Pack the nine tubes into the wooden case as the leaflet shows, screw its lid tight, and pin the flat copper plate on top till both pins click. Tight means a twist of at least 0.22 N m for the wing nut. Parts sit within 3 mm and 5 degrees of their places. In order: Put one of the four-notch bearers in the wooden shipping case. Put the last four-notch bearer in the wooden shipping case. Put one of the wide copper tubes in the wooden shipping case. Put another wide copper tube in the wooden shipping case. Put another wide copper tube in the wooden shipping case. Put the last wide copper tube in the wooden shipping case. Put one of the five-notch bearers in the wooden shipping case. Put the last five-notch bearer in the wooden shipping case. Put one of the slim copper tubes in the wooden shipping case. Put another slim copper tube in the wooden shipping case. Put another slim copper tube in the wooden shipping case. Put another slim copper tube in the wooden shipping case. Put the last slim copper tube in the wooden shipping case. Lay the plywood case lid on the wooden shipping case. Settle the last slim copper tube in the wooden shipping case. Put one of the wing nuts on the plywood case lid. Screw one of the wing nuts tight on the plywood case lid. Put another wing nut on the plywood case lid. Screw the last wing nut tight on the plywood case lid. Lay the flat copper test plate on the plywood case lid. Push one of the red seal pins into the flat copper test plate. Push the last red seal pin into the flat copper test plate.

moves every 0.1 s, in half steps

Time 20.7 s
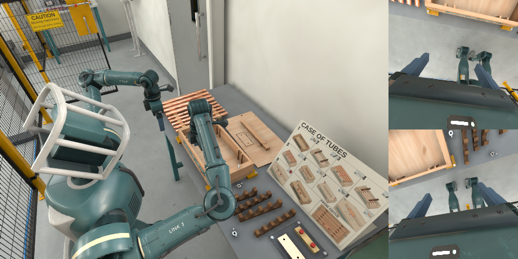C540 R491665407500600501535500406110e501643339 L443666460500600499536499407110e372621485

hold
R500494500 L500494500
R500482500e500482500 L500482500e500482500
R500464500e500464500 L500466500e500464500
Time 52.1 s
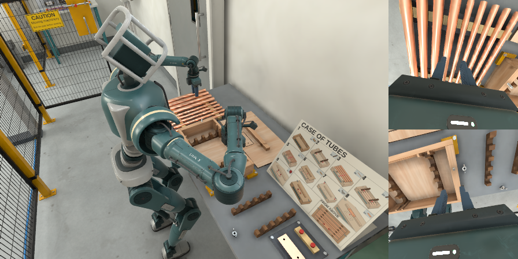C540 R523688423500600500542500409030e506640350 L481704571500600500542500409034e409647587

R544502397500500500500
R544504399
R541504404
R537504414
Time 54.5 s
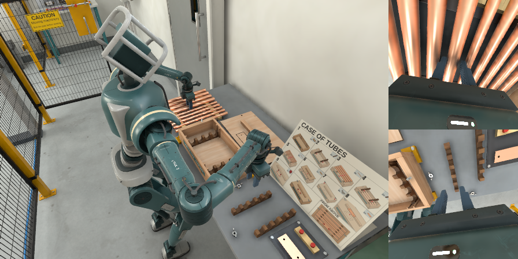C540 R537689390500600500542500409030e485635336 L469728571499600501543501410034e401652586

hold
hold
hold
L502496496
L502480496
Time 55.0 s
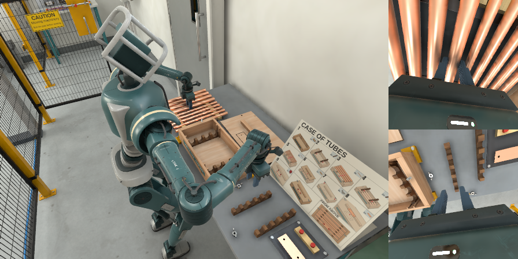C540 R537689390500600500542500409030e485635336 L469728571499600501544502410028e401652586

L502456496
R501500498 L502426496501498498500
L505404489501494498500e496468505
L512402473500486500500
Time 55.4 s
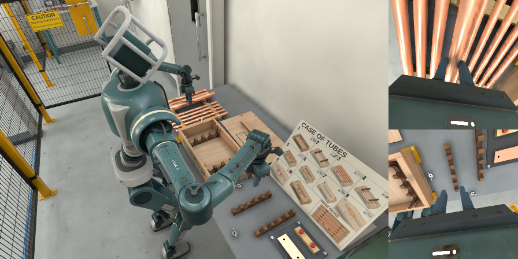C540 R537689390500600500542500409030e485635336 L470717570500600501545501410028e399647587

L523410453500476500500
L532432435498470499500
L536454424497466497500
L539476419497464497500
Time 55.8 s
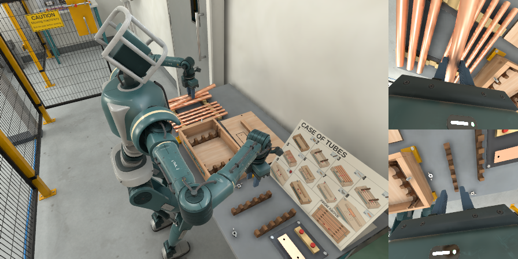C540 R537689390500600500542500409030e485635336 L476699557500600500563499423028e409646587

L540490417497462497500
L542498418496462494500
L542502418496464494500e572512482
L540506417497462497500e576510477
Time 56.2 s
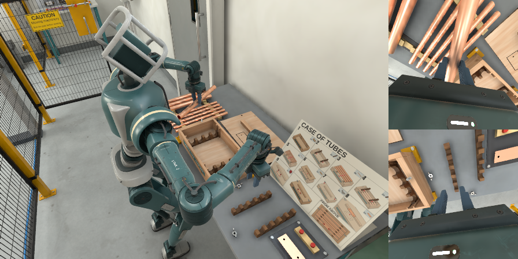C540 R537689390500600500542500409030e485635336 L485698539503600498582496443028e425650584

L540506417498462495500
L541506420498462495500
L539506419496462494500
L539506419498464495500
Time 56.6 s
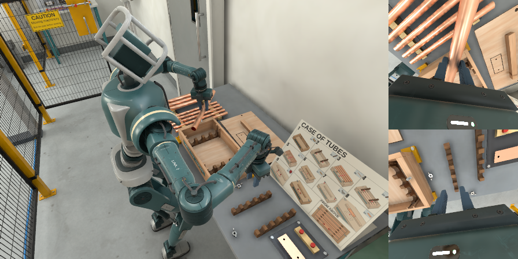C540 R537689390500600500542500409030e485635336 L495700521506600498595494470028e442653576

L539506419498464495500
L539504419498462495500
L539504419498462495500
L541504420498464495500
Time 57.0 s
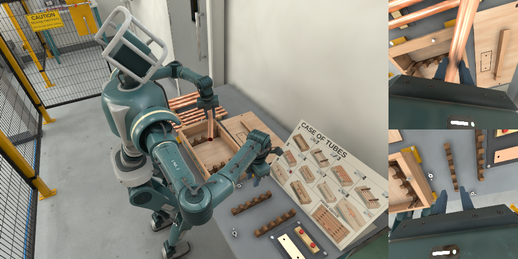C540 R537689390500600500542500409030e485635336 L503701503509600500600491498028e457656564

L539506419498464495500
L538506421501462494500
L538506421501462494500
L537504422500464496500
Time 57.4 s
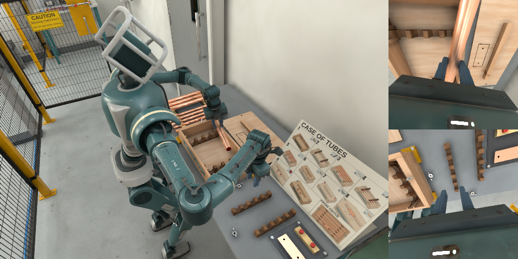C540 R537689390500600500542500409030e485635336 L512703486511599504596488526028e470658547

L534506430500468496500
L526510448500478496500
L516512470499488497500
L507508490499494497500
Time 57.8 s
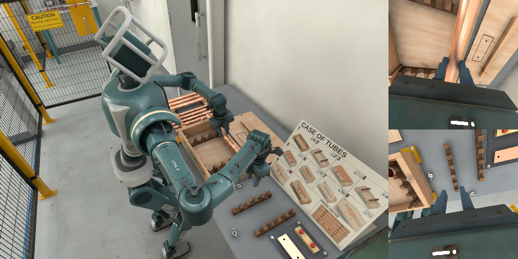C540 R537689390500600500542500409030e485635336 L518705475512599506589486543028e475659535

L501502498
hold
hold
hold
L497516497499502502500
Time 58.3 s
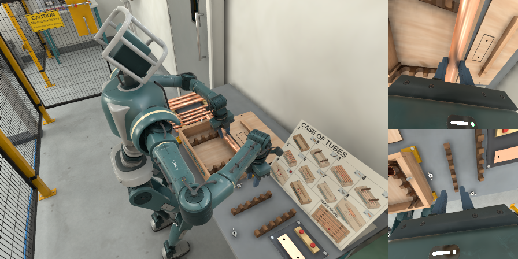C540 R537689390500600500542500409030e485635336 L518706474513599506589486543028e475659535

L497536492497502503500
L499554493
L500564496
L499564497
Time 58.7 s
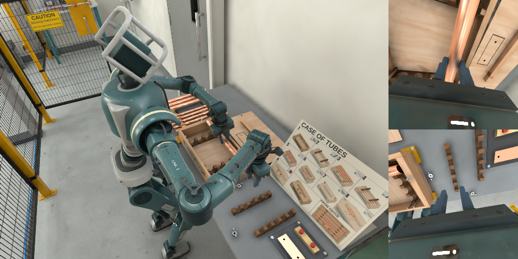C540 R537689390500600500542500409030e485635336 L518717473512599504589487543028e474664534

L500554500
L500536500
L500524500499500502510
L500512500499500502505
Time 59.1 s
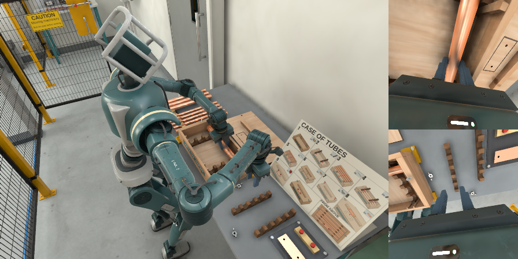C540 R537689390500600500542500409030e485635336 L518726473512599504589487543028e472668533

hold
hold
L500496500
L500478500
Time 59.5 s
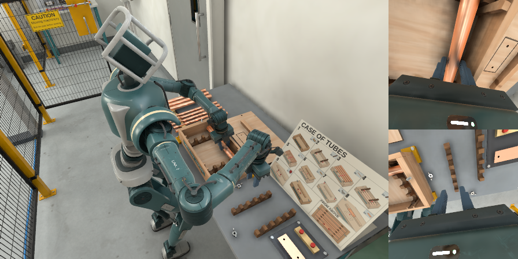C540 R537689390500600500542500409030e485635336 L518726473511599504589488543033e472668533

L500456500e505486504
L499428502e508476506
L498408505500502500500
L488406526502510501500
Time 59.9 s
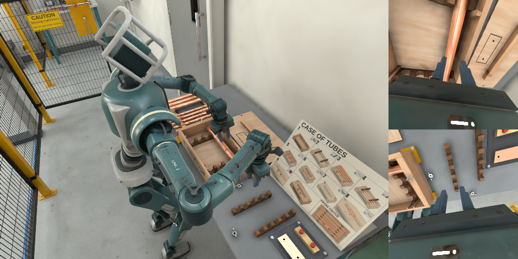C540 R537689390500600500542500409030e485635336 L518712473512599504590488542033e474663535

L479420552501520503500
L471450575501530503500
L467478588500536504500
L465496592500538504500
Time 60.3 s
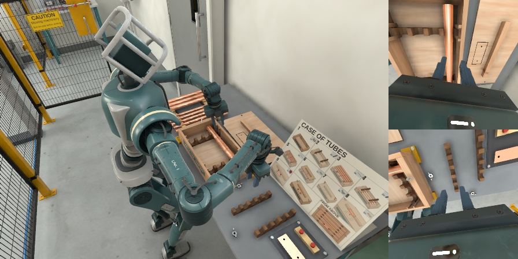C540 R537689390500600500542500409030e485635336 L511699490511599501597489520033e469656550

L464502594502538505500
L462504593502538505500
L463504591502538505500
L463504591502538505500
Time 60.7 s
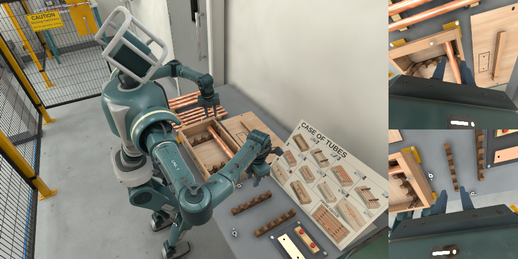C540 R537689390500600500542500409030e485635336 L503700510508600499599491491033e455655567

L464504594502540505500e422496561
L464504594502540505500
L462504593502538505500
L465502592502538505500
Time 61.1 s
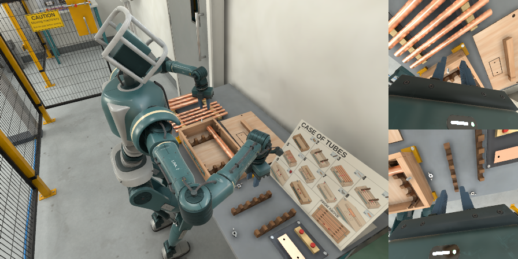C540 R537689390500600500542500409030e485635336 L494700530506600497592494462033e438653579

L465502592502538505500
L464502594503538503500
L462502593503538503500
L462504593503540503500
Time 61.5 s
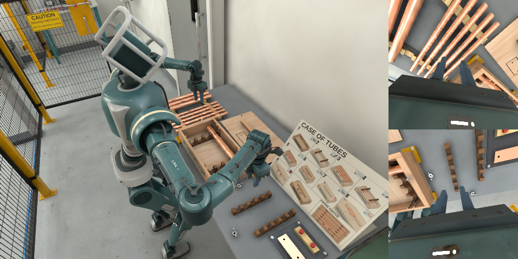C540 R537689390500600500542500409030e485635336 L486701551503600497578496437033e421649585

L464504594503540503500
L464504594503538503500
L465502592503538503500
L467502588503538503500
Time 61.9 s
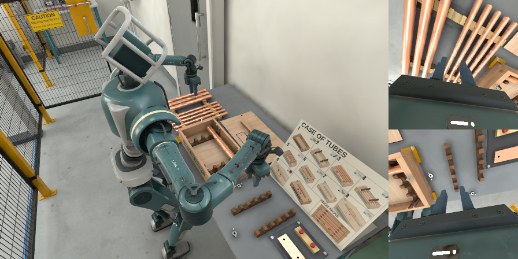C540 R537689390500600500542500409030e485635336 L478701571501600498557498418033e406646587

L468506580503534503500
L480514554504522502500
L489520528502512501500
L496514509
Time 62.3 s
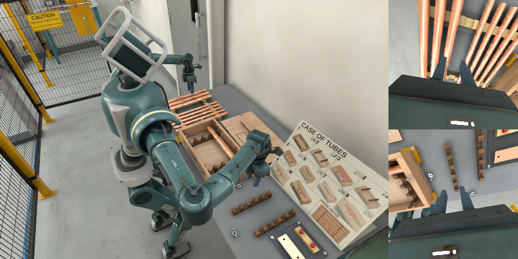C540 R537689390500600500542500409030e485635336 L474704581500600500544500410033e400645587

hold
L500500500
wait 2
L491518500
L478538501
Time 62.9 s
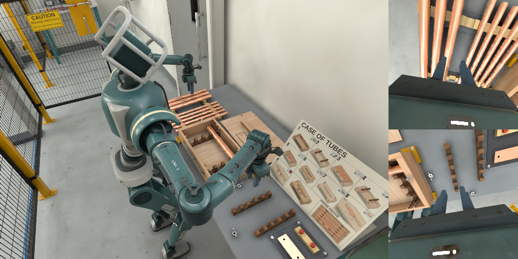C540 R537689390500600500542500409030e485635336 L473706581500600500544500410033e399646587

L468564503498500499500
L465582504
L477582503498500499500
L494570499
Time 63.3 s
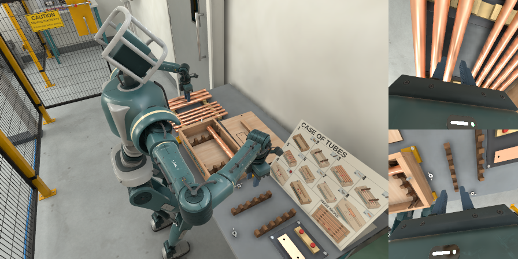C540 R537689390500600500542500409030e485635336 L467720582500600499544499410033e395648586

L500550500
L500532500
L501516498
L501504498
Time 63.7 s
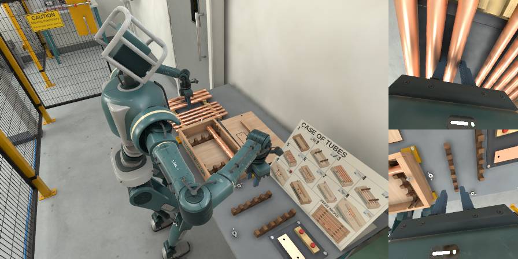C540 R537689390500600500542500409030e485635336 L466729582500600499544499410033e396650586

hold
L500498500500500500485
hold
L501500498
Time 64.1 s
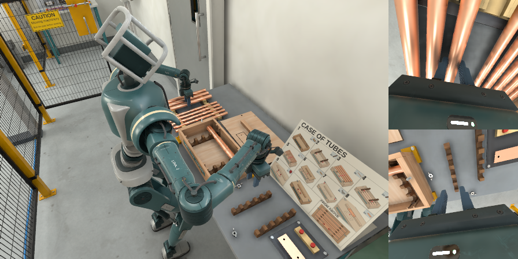C540 R537689390500600500542500409030e485635336 L466729582500600499544499410028e396650586

hold
L501496498
L501480498
L502460495
L509444475500490500500
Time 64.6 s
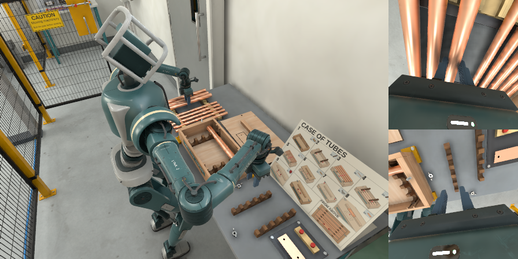C540 R537689390500600500542500409030e485635336 L467725581500600499544499410028e396649586

L517438453500478500500
L526446428503470499500e527496503
L531458413502466501500e545504503
L531466407500464500500e555510501
